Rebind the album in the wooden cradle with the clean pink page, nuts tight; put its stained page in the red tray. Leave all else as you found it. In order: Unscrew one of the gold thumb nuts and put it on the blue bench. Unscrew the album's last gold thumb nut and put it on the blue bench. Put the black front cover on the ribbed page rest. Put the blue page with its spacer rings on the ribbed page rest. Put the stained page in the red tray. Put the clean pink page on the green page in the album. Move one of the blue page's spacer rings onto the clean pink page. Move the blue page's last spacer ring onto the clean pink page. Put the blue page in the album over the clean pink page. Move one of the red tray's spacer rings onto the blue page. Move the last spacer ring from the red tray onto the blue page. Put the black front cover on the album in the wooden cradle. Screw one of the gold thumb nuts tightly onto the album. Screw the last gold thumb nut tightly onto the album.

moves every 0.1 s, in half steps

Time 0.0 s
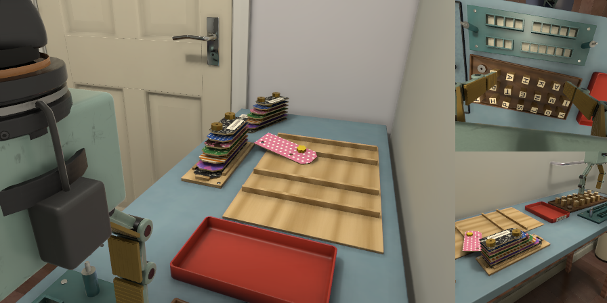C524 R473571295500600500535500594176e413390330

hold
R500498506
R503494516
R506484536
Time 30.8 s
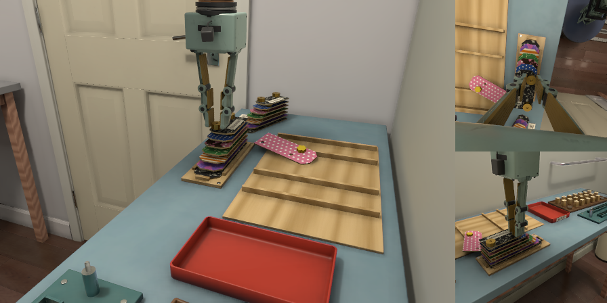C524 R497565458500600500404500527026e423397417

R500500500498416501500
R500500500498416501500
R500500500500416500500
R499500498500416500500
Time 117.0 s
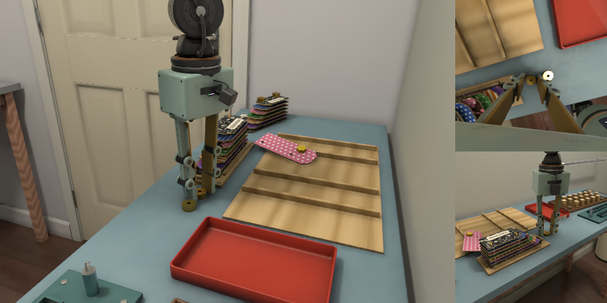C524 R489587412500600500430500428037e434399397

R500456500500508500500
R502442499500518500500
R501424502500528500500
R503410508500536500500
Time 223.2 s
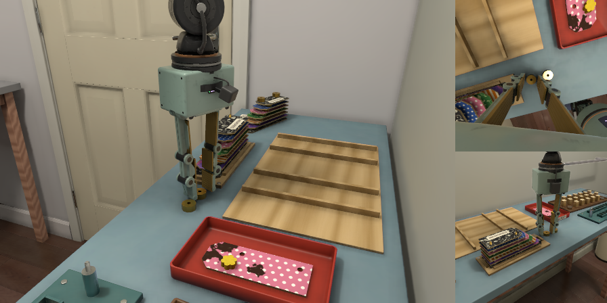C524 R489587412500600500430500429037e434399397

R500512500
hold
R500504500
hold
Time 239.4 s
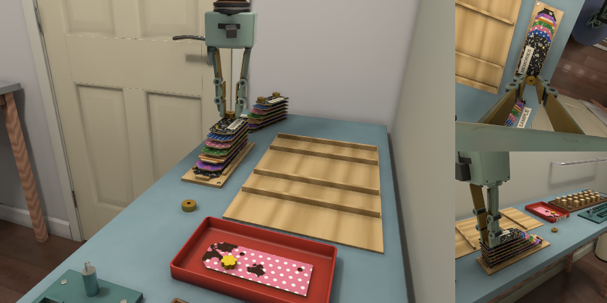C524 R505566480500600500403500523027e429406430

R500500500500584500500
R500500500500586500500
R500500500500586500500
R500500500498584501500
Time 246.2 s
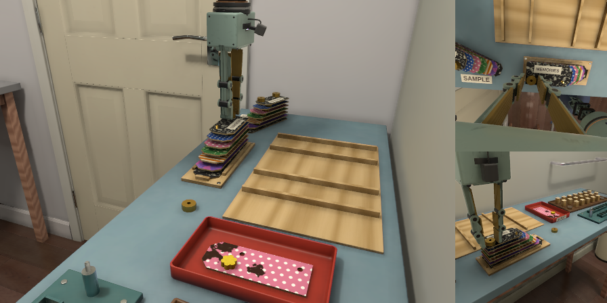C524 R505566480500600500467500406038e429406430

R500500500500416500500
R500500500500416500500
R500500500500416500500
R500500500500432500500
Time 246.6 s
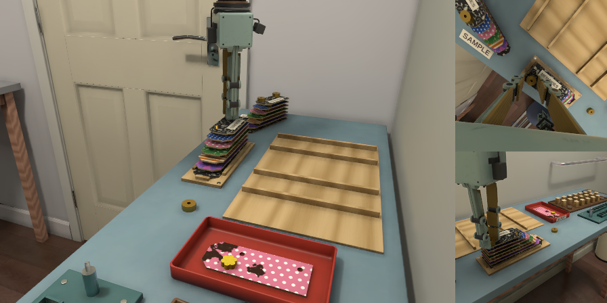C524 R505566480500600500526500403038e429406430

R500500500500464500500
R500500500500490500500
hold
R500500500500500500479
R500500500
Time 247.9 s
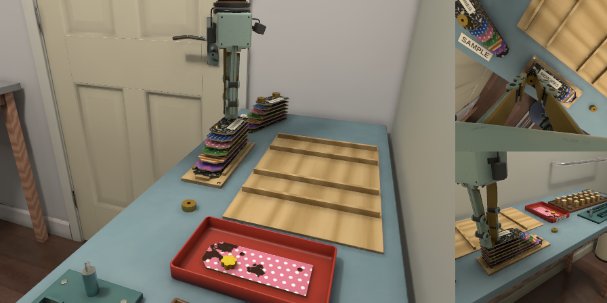C524 R505566480500600500514500401026e429406430

R500500500500584500500
R500500500500584500500
R500500500500584500500
R500500500500584500500
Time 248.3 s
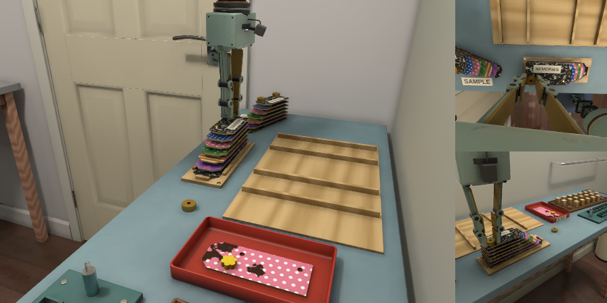C524 R505566480500600500449500414026e429406430

R500500500500584500500
R500500500500584500500
R500500500500584500500
R500500500500584500500
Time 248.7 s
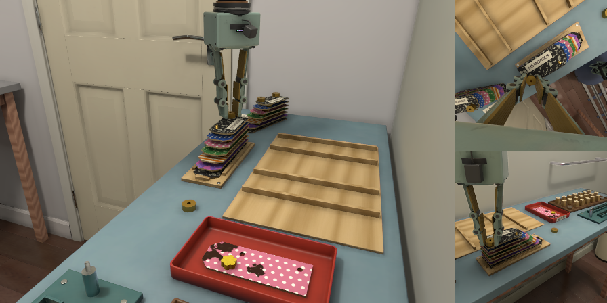C524 R505566480500600500409500459026e429406430

R500500500500584500500
R500500500500586500500
R500500500500586500500
R501500502500584500500
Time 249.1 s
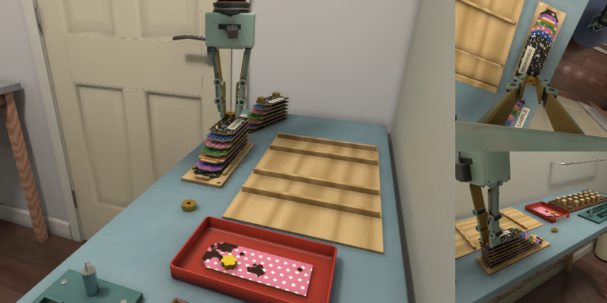C524 R505566480500600500401500511026e429406430

R501500502500584500500
R500500500500584500500
R500500500500584500500
R500500500500584500500
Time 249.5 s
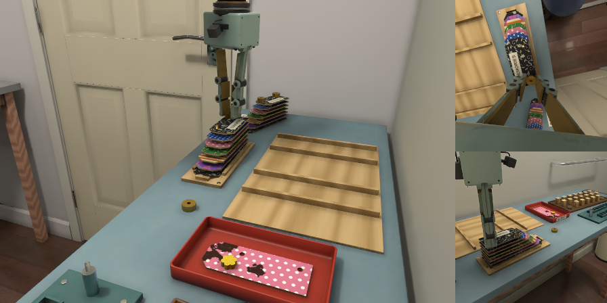C524 R505566480500600500430500571026e429406430

R500500500500584500500
R500500500500584500500
R500500500500584500500
R500500500500584500500
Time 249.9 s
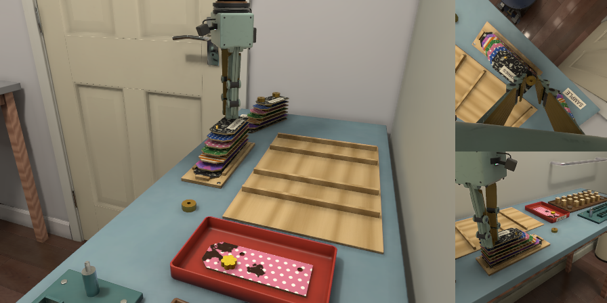C524 R505566480500600500483500599026e429406430

R500500500500584500500
R500500500500584500500
R500500500500584500500
R500500500500584500500
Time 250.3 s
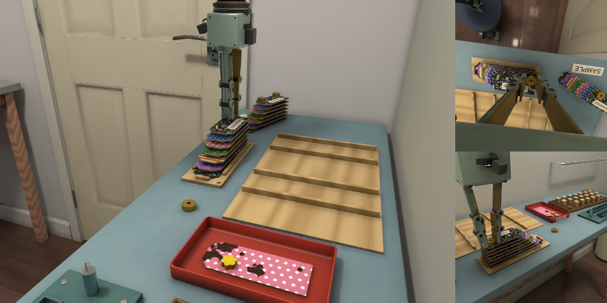C524 R505566480500600500542500591026e429406430

R500500500500584500500
R500500500500586500500
R500500500500586500500
R500500500500584500500
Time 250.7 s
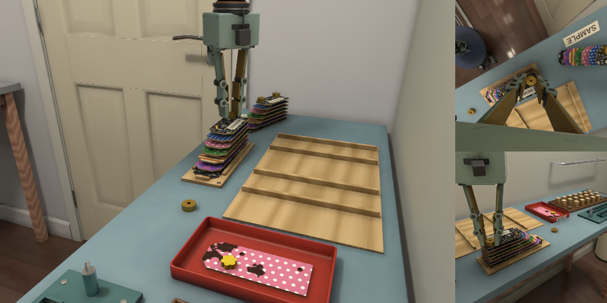C524 R505566480500600500587500550026e429406430

R500500500500584500500
R500500500500584500500
R500500500500584500500
R500500500500584500500
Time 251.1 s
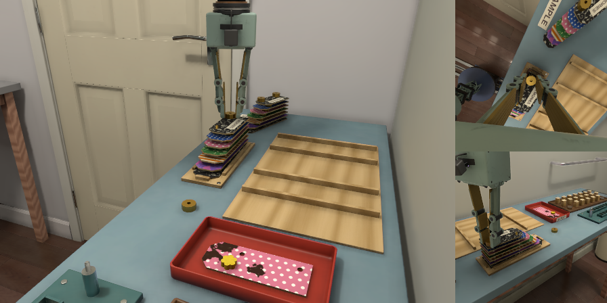C524 R505566480500600500600500492026e429406430

R500500500500584500500
R500500500500584500500
R500500500500580500500
R500500500500550500500
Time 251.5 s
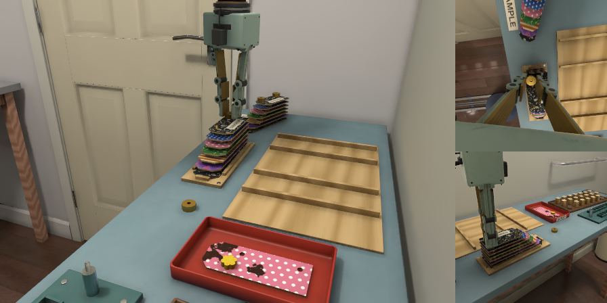C524 R505566480500600500578500437026e429406430

R500500500500520500500
hold
hold
R500500500500500500511
hold
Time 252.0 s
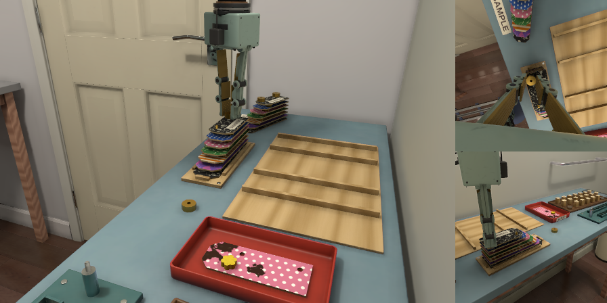C524 R505566480500600500572500431026e429406430

hold
hold
R500500500500494500500
R500500500500466500500
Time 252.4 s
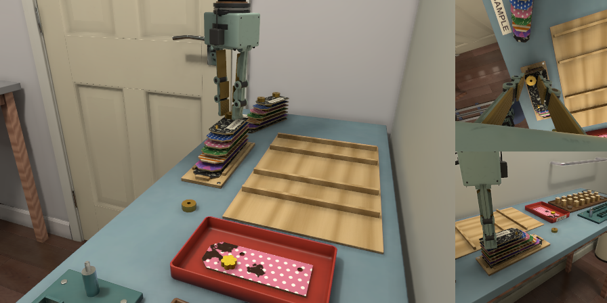C524 R505566480500600500572500431038e429406430

R500500500500434500500
R500500500500418500500
R500500500500416500500
R500500500500416500500
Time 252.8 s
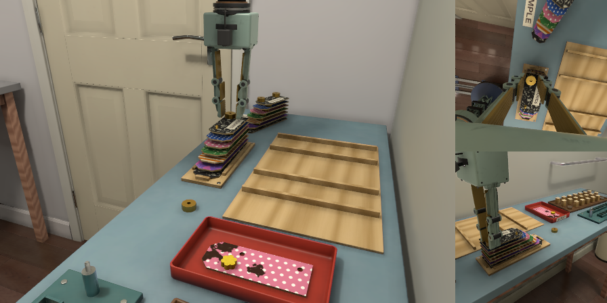C524 R505566480500600500595500470038e429406430

R500500500500416500500
R500500500500416500500
R500500500500416500500
R500500500500416500500
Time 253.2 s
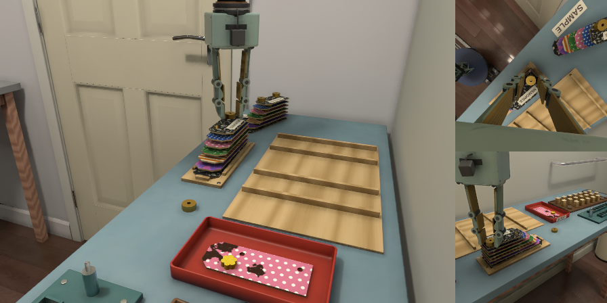C524 R505566480500600500593500537038e429406430

R500500500500416500500
R500500500500416500500
R500500500500416500500
R500500500500416500500
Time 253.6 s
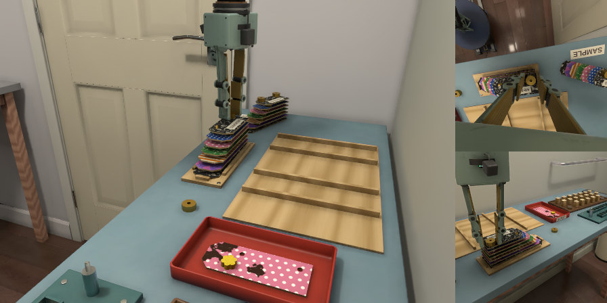C524 R505566480500600500555500583038e429406430

R500500500500416500500
R500500500500416500500
R500500500498416501500
R500500500498416501500
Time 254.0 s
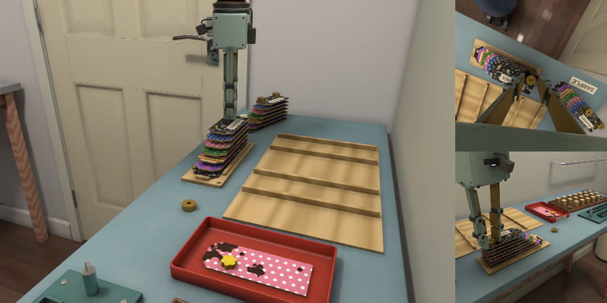C524 R505566480500600500498500600038e429406430

R500500500500416500500
R500500500500414500500
R500500500500416500500
R501500502500416500500
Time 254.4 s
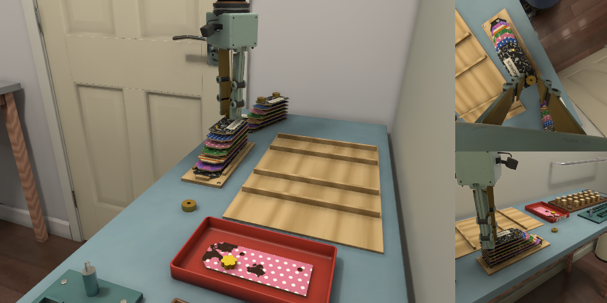C524 R505566480500600500441500581038e429406430

R500500500500416500500
R500500500500416500500
R500500500500416500500
R500498500500416500500
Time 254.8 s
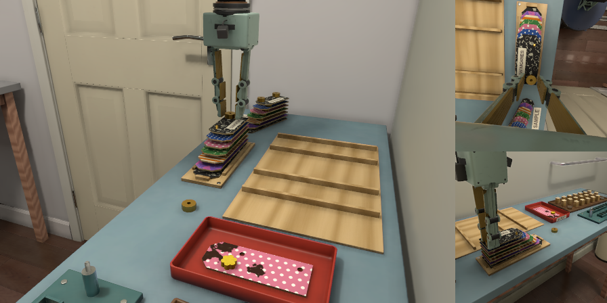C524 R505566480500600500408500540038e429406430

R500500500500416500500
R500500500500416500500
R500500500500416500500
R500500500500416500500
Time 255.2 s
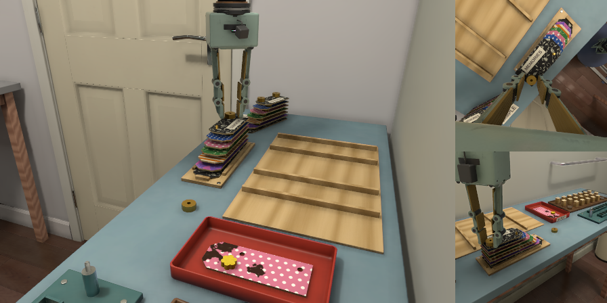C524 R505566480500600500404500473038e429406430

R500500500500416500500
R500500500500416500500
R500500500500416500500
R500500500500416500500
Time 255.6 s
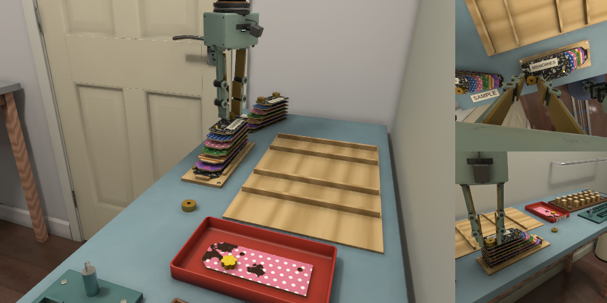C524 R505566480500600500436500423038e429406430

R500500500500416500500
R500500500500416500500
R500500500500416500500
R500500500500416500500
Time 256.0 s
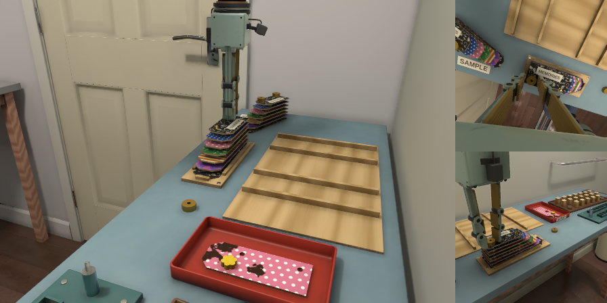C524 R505566480500600500491500400038e429406430

R500500500500416500500
R500500500500436500500
R500500500500470500500
hold
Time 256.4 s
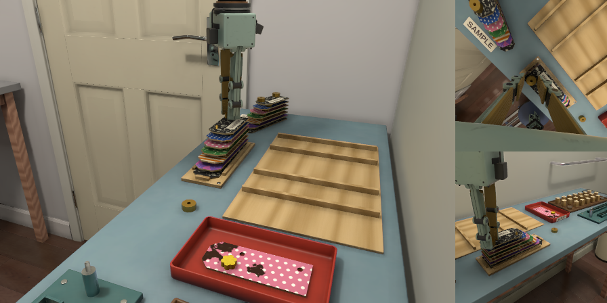C524 R505566480500600500535500406038e429406430

R500500500500500500479
hold
hold
hold
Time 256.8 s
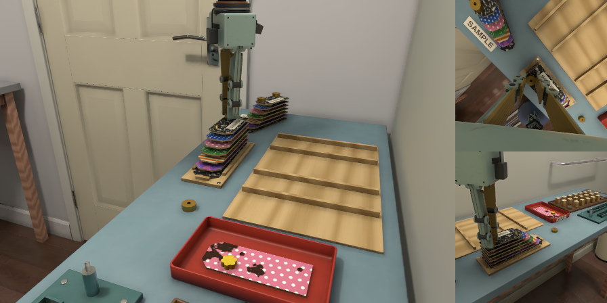C524 R505566480500600500535500406028e429406430

hold
hold
hold
R500500500500522500500
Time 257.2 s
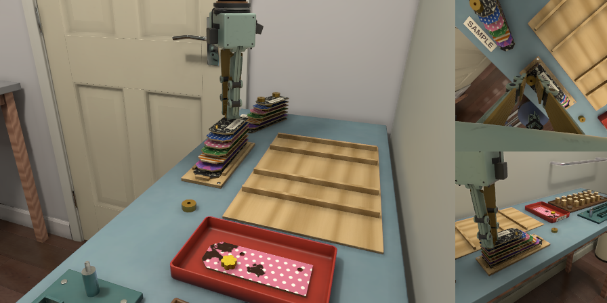C524 R505566480500600500535500406027e429406430

R500500500500554500500
R500500500500578500500
R500500500500584500500
R500500500500584500500
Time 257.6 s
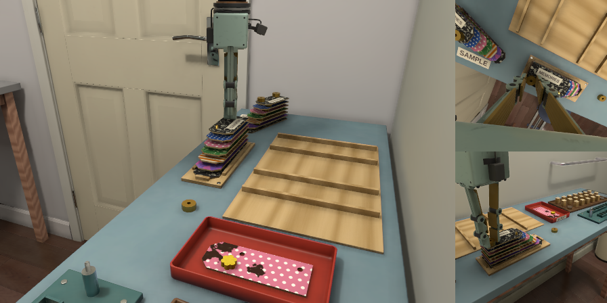C524 R505566480500600500496500400027e429406430

R500500500500584500500
R500500500500584500500
R500500500500584500500
R500500500500584500500
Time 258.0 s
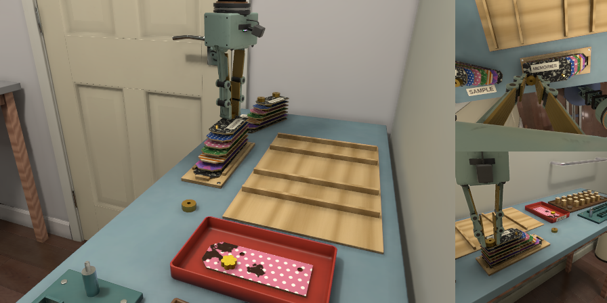C524 R505566480500600500434500425027e429406430

R500500500500584500500
R500500500500584500500
R500500500500584500500
R501500502500584500500
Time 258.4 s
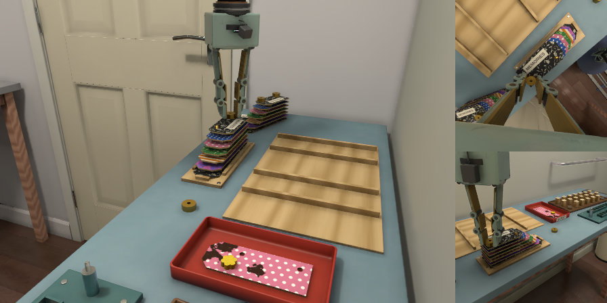C524 R505566480500600500405500469027e429406430

R501500502500586500500
R501500502500586500500
R500500500500584500500
R500500500500584500500
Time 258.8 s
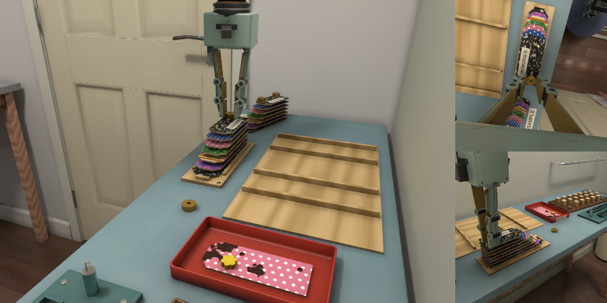C524 R505566480500600500407500536027e429406430

R500500500500584500500
R502500499500584500500
R502500499500584500500
R500500500500584500500
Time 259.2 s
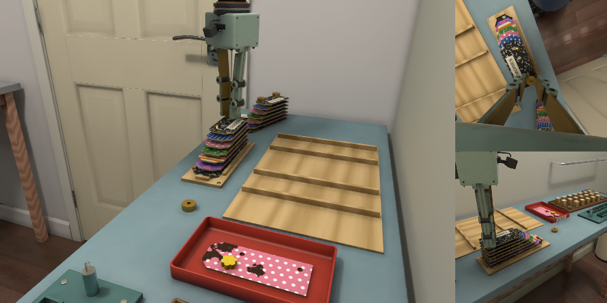C524 R505566480500600500444500583027e429406430

R500500500500584500500
R500500500500584500500
R500500500500584500500
R500500500500586500500
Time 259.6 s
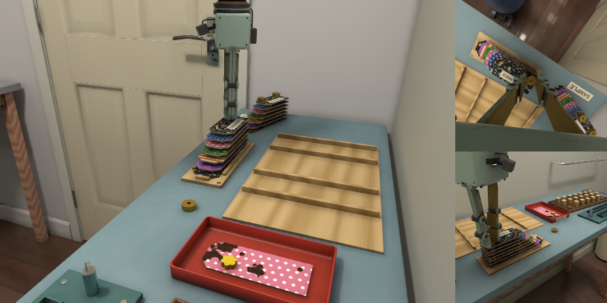C524 R505566480500600500501500600027e429406430

R500500500500586500500
R500500500500584500500
R500500500500584500500
R500500500500584500500
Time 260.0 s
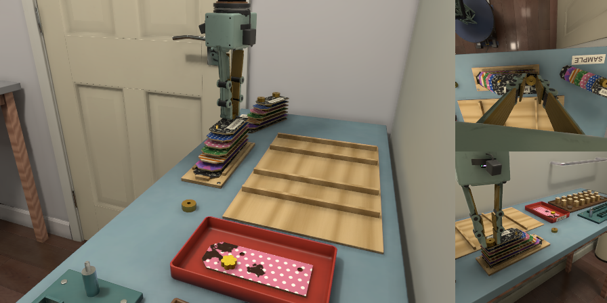C524 R505566480500600500558500581027e429406430

R500500500500584500500
R500500500500584500500
R500500500500584500500
R500500500500586500500
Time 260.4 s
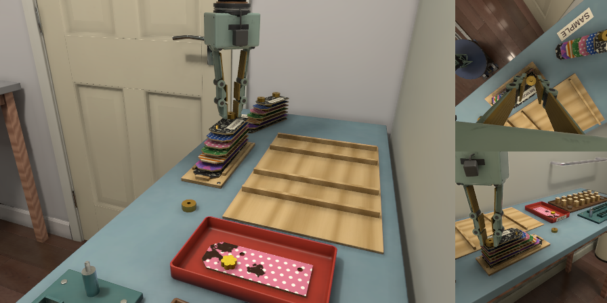C524 R505566480500600500594500534027e429406430

R500500500500586500500
R500500500500584500500
R500500500500584500500
R500500500500584500500
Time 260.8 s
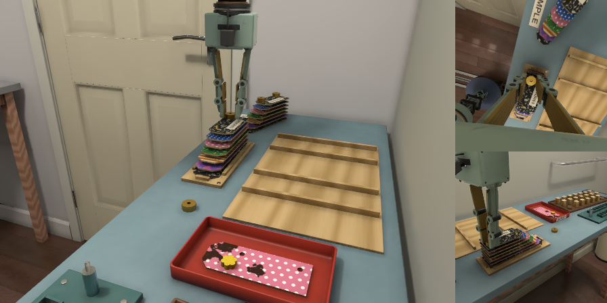C524 R505566480500600500597500474027e429407430

R500500500500584500500
R500500500500574500500
R500500500500544500500
R500500500500516500500
